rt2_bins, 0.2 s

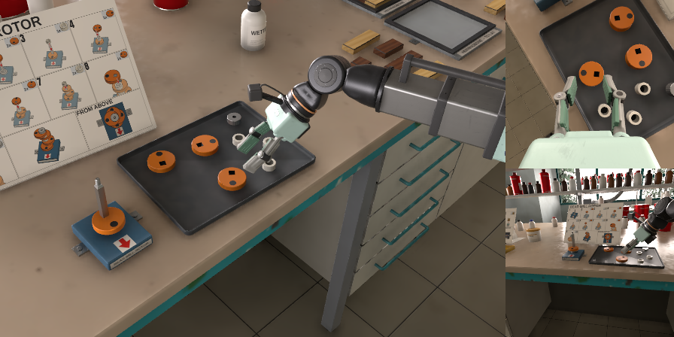R 381 -650 972, 55 -33 -77, -52 -86 0, 46. Base. Camera 994 -50 1746, -53 -50 -69, -72 70 4

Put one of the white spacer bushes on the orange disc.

0 100 132 125 128 129 130 134 128 128 128
